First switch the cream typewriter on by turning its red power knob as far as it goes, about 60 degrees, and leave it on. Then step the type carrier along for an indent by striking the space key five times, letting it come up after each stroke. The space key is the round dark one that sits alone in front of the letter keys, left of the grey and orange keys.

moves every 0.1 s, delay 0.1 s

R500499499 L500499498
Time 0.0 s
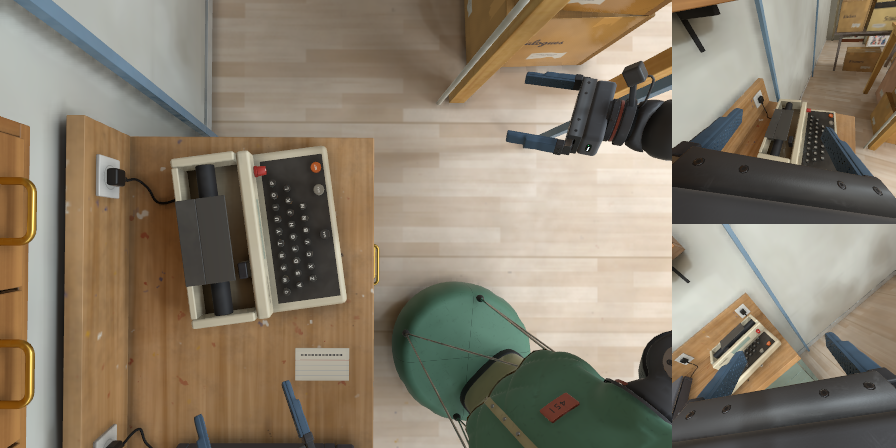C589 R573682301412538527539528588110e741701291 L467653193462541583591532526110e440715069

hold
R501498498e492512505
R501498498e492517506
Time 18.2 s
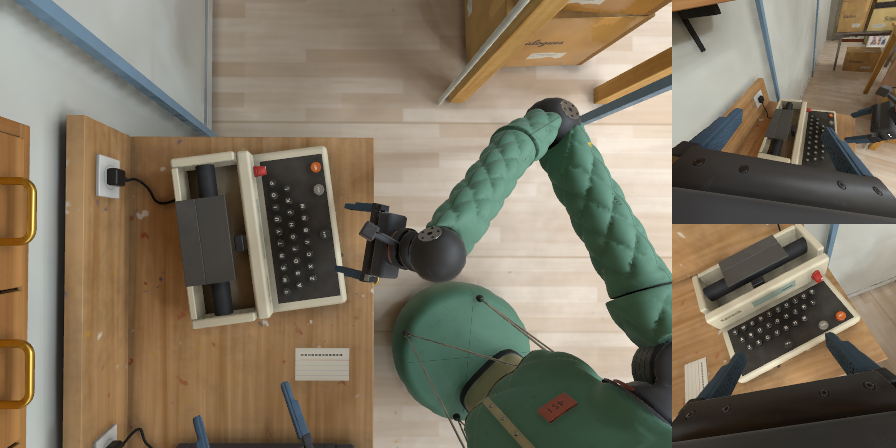C589 R503714247435575511516500599110e620742307 L467653192462541583591532526110e440715069

hold
hold
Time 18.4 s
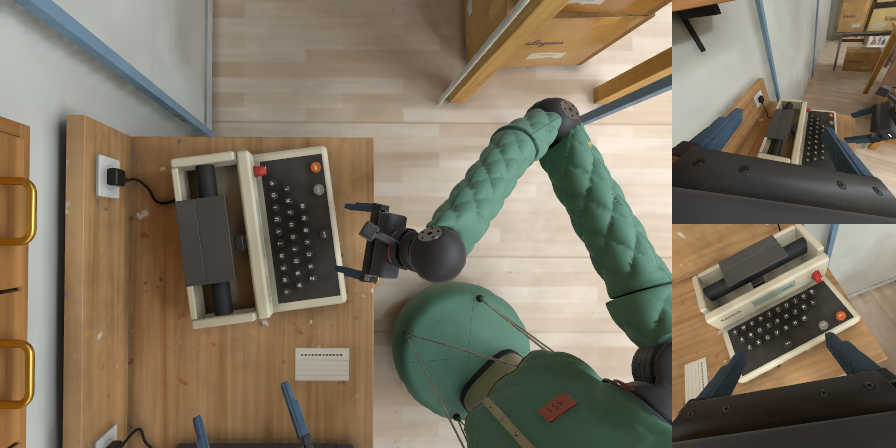C589 R503714247435575511516500599110e620742307 L467653192462541583591532526110e440715069

done
